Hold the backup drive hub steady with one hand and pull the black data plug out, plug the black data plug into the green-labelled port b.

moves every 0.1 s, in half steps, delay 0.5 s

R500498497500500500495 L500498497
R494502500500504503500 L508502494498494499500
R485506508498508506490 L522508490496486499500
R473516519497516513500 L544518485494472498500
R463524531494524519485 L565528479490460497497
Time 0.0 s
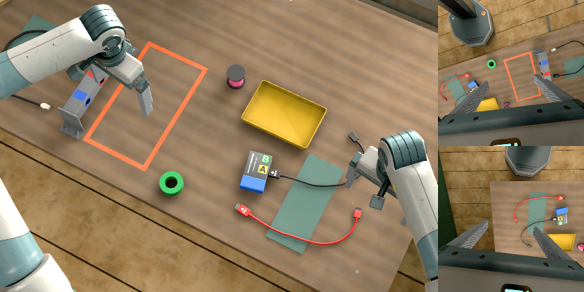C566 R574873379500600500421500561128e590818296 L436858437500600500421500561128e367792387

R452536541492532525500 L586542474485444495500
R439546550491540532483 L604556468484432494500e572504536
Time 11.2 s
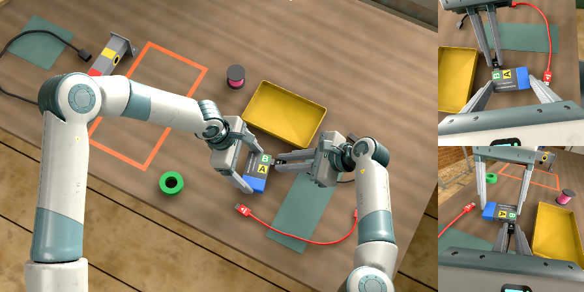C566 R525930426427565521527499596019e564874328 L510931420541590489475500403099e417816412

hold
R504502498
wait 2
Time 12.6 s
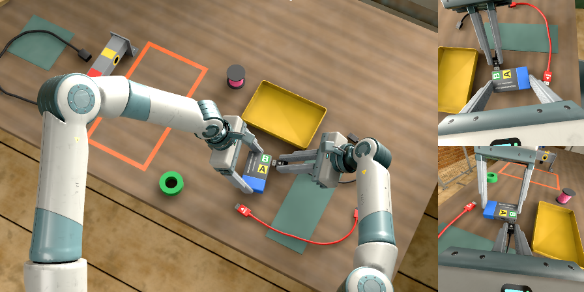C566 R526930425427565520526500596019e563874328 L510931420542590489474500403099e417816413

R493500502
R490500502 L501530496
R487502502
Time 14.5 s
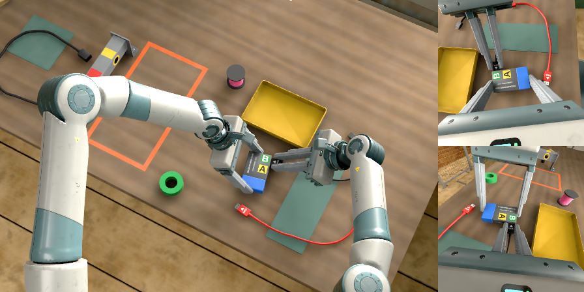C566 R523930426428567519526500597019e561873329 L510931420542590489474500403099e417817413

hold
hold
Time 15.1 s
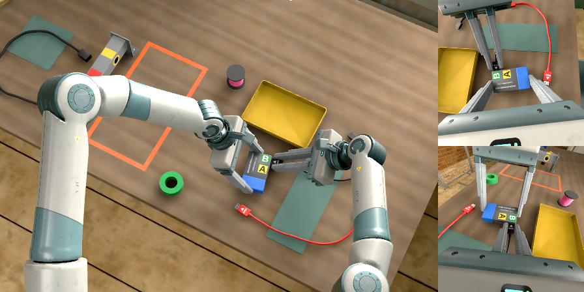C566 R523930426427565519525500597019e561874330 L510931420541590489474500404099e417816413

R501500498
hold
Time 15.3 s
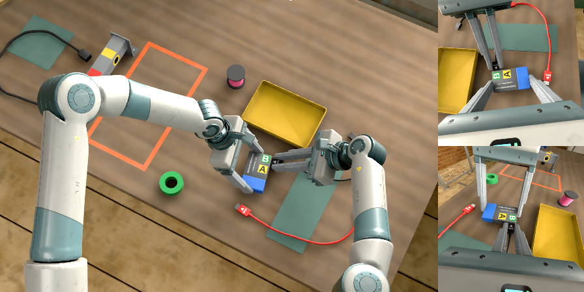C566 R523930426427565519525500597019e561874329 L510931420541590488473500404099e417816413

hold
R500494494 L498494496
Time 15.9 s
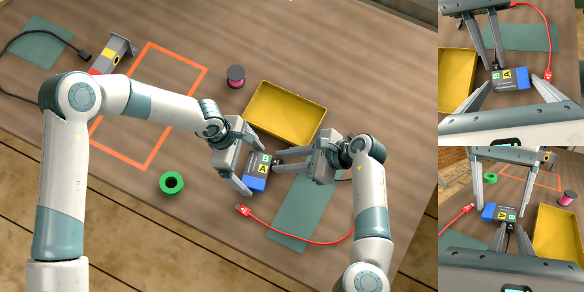C566 R524930426427565519525500597030e561874329 L510931420541590488473500404116e417816412

R545418472e538450480 L465414507
R544414470e538452477 L464412506
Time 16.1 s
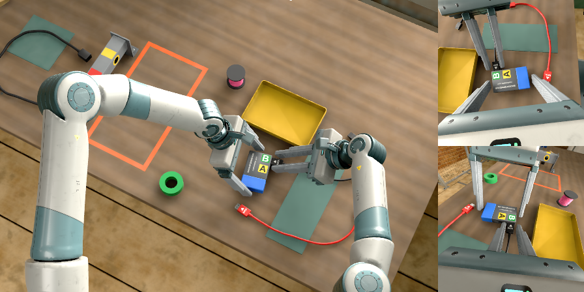C566 R524930426427565519525499597030e561874329 L509930420541590488473500404116e417816412

R539422470e533456480 L468420504
R531436474 L475432505
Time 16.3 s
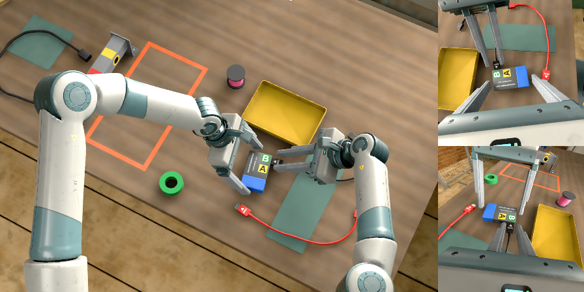C566 R525927426427566519525499597030e563873329 L508928421541590488473500404116e415815412

R523454480 L482452503
R515470486 L489468501
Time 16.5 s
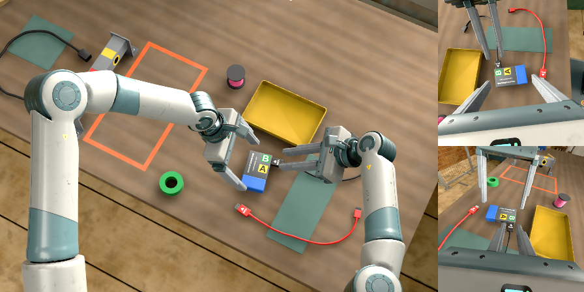C566 R529922424427566519525499597030e566870327 L506921421542590489474500404116e411812411

R509482489 L494482500
R504492493500500500500
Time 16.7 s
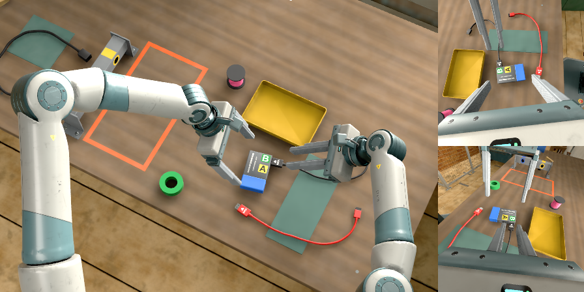C566 R533914422427566519525499597030e571865325 L502914422542590489474500404116e406809409

hold
L500498497
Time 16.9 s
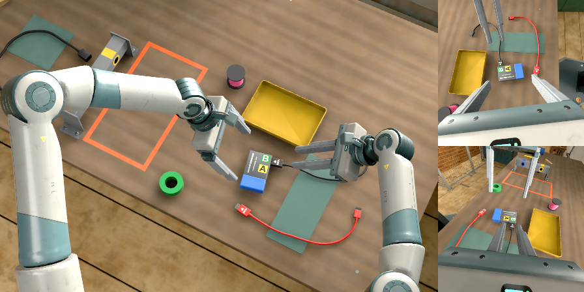C566 R535909420427566519525499597030e574862322 L500909422542590488474500404116e401806408

R498498496
hold
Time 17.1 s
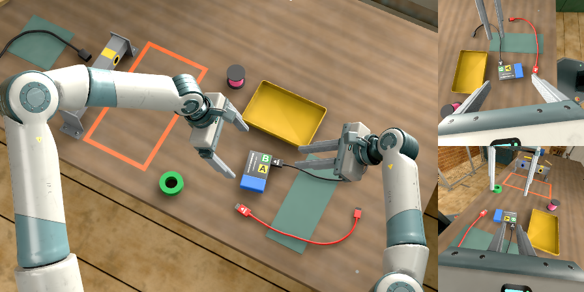C566 R537907419427566519525499597030e575860321 L499906423542590488473500404116e400805407

hold
hold
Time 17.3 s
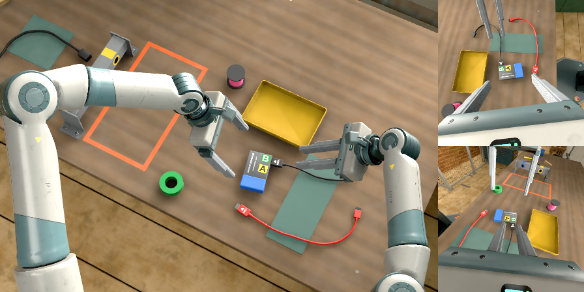C566 R537907419427566519525499597030e576860321 L499906423542590488473500404116e399805407

R498496493
hold
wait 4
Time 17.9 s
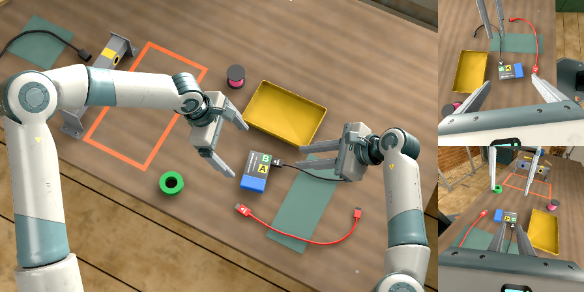C566 R537907419427566519525499597030e576860321 L499906423541590488473500404116e399805407

hold
hold
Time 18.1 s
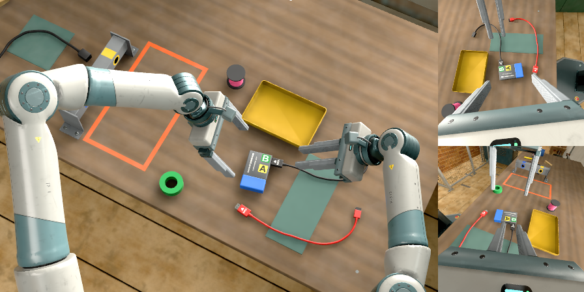C566 R537906419427566519525499597030e576860321 L499906423541590488473500404116e399805407

hold
hold
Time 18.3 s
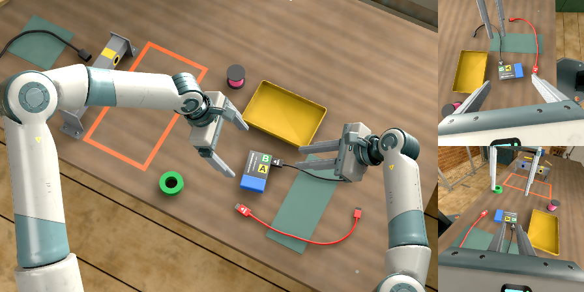C566 R537906419427566519525499597030e576860321 L499906423541590488473500404116e399805407

hold
hold
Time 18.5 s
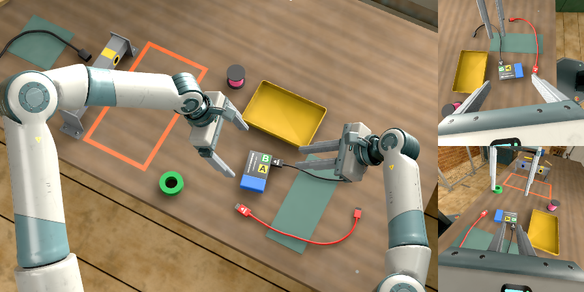C566 R537906419427566519525499597030e576860321 L499906423541590488473500404116e399805407

hold
hold
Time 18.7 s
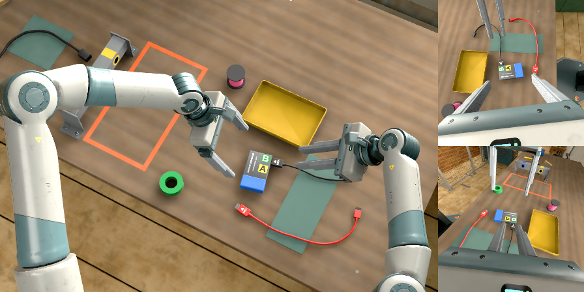C566 R537906419427566519525499597030e576860321 L499906423541590488473500404116e399805407

hold
hold
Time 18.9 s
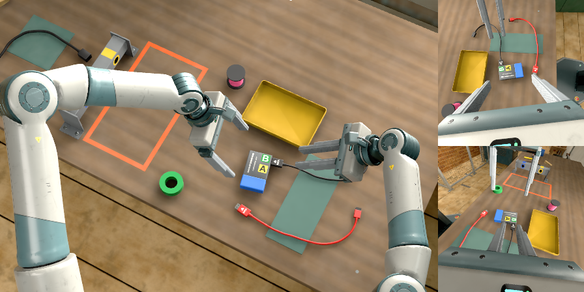C566 R537906419427566519525499597030e576860321 L499906423541590488473500404116e399805407

done
